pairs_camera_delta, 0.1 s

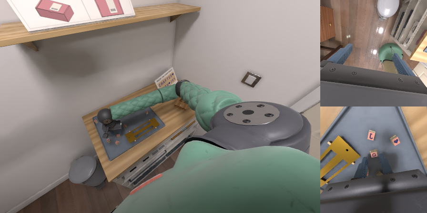R -306 189 783, 0 65 76, -98 14 -12, 33. L -683 343 358, 0 65 76, 78 -47 41, 110. Base. Head -38 49. Camera 783, 1 -65 -76

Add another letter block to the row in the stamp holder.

R: position x=+0 y=+1 z=+2 | L: position x=+0 y=+0 z=+0 rotation rx=+0.0 ry=-0.1 rz=+0.0 | base forward=+0 left=+0 turn_left=+0.0 | head pan=+0.1 tilt=+0.0
